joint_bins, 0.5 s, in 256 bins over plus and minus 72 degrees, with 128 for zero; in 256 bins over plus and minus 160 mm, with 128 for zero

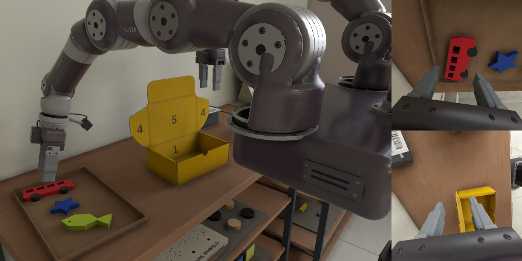R joints -2 40 10 80 1 51 -89, 538 -172 229, 0 1 -100, -100 0 0, 50. L joints 12 78 1 50 -21 47 82, 608 363 65, 4 27 -96, -99 17 1, 68. Torso joints 776. Base. Camera -161 549 428, 69 -64 -34, -68 -73 0

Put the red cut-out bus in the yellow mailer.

128 128 128 128 128 128 128 136 129 142 126 116 128 128 127 184 128 128 128 128
